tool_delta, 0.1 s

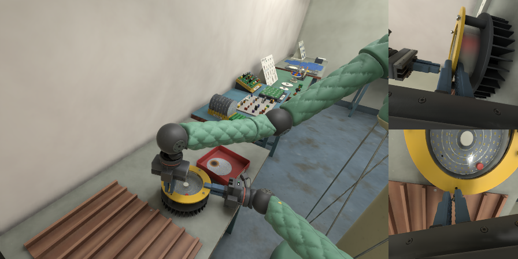R -33 541 472, 0 100 1, 97 1 -23, 7. L 101 578 520, -97 1 23, 1 100 0, 7. Base. Camera 658, 5 53 84, 100 -9 0

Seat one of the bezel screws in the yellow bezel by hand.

R503501500501495500501 L500500500500500500493 B500500500
